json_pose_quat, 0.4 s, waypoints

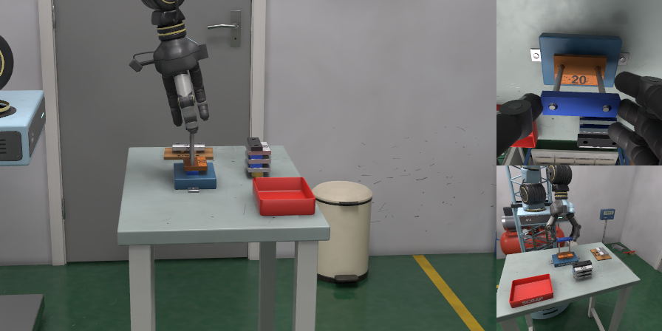R 494 99 144, 21 -1 -98, 5 100 0, 76, tips 0 -50 176, 30 44 178, 0 49 178, -30 45 178. Camera 361 -1657 533, 14 95 -27, 99 -14 1
{"arm": {"position": [0.494, 0.099, 0.144], "rotation": [0.104, 0.023, 0.994, -0.002], "gripper": 0.076, "thumb": [0.000, -0.050, 0.176], "index": [0.030, 0.044, 0.178], "middle": [0.000, 0.049, 0.178], "ring": [-0.030, 0.045, 0.178]}}

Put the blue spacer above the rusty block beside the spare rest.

{"arm": {"position": [0.497, 0.118, 0.174], "rotation": [0.099, 0.128, 0.987, -0.012], "gripper": 0.061, "thumb": [0.000, -0.041, 0.176], "index": [0.030, 0.042, 0.178], "middle": [0.000, 0.042, 0.178], "ring": [-0.030, 0.043, 0.178]}}
